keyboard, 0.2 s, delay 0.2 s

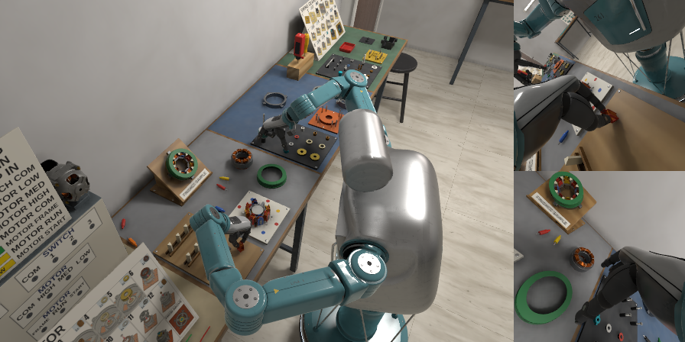R 59 938 1071, 0 100 0, -87 0 50, 72, tips 16 -12 123, 15 106 124, 6 43 74. L -53 1015 674, 0 100 0, -74 0 -68, 2, tips 15 -33 124, 16 -58 125, 6 -44 72. Base. Camera 1062, 0 71 70, 100 0 0

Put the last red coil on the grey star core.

L> d5 r28 w11 q1 x2 middle 0 0 -1
